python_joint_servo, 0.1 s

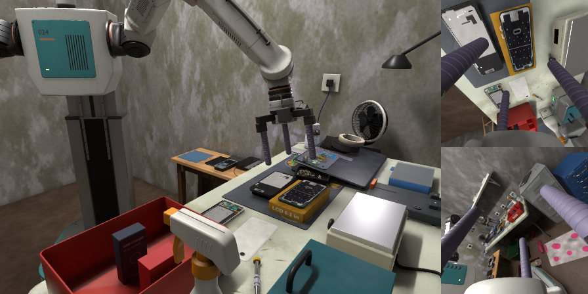R joints 123 109 59 103 -1 -62 118, 543 -477 387, 65 75 -7, 75 -66 -8, 116. L joints 123 20 -44 85 60 -40 -115, 530 703 139, 17 17 -97, 71 66 24, 116. Torso joints 738. Camera 1222 437 396, -95 10 -31, 11 99 1
right.servo_j([2.147, 1.908, 1.034, 1.801, -0.009, -1.085, 2.061])
right.gripper.move(0.116)
left.servo_j([2.147, 0.355, -0.776, 1.490, 1.043, -0.700, -2.005])
left.gripper.move(0.116)
torso.move(0.738)

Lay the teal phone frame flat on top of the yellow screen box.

finish()
